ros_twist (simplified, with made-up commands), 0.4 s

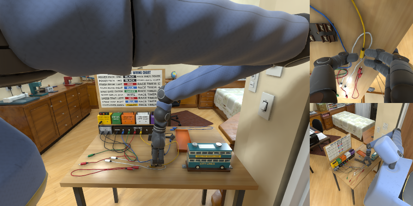R 492 -439 36, -2 15 -99, -99 -10 0, 14, tips 0 -19 158, 15 17 160, -15 17 160. Base. Camera -122 -425 556, 95 -4 -31, -5 -100 -2

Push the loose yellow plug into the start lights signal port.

twist: {linear: {x: 0.000, y: -0.004, z: -0.062}, angular: {x: -0.16, y: -0.01, z: -0.05}}
gripper: {position: 0.014}
thumb: {thumb_x: 0.000, thumb_y: 0.000, thumb_z: 0.000}
index: {index_x: 0.000, index_y: 0.000, index_z: 0.000}
middle: {middle_x: 0.000, middle_y: 0.000, middle_z: 0.000}
cmd_vel: {linear: {x: 0.000, y: 0.000}, angular: {z: 0.000}}
